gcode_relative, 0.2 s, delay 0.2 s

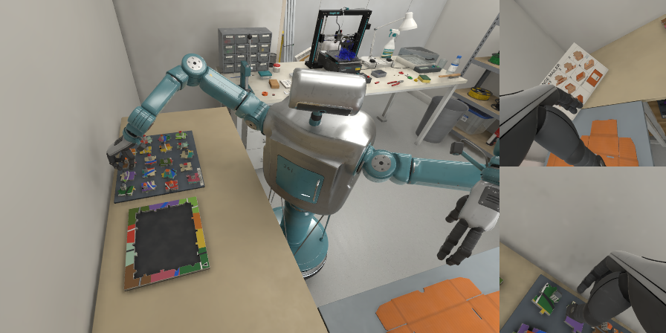R 565 -529 923, 0 0 -100, 69 -72 0, 13, tips 15 27 125, 15 65 125, 6 43 74. L 360 421 1127, 0 0 -100, -100 0 0, 96, tips 15 12 123, 21 -106 124, 4 -106 125. Base. Camera 863 223 1578, -62 -40 -68, -58 81 5

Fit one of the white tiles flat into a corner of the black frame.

T1 G91 G1 X8.4 Y-4.4 Z-10.0 A0.0 B0.2 C-0.2 S12.3
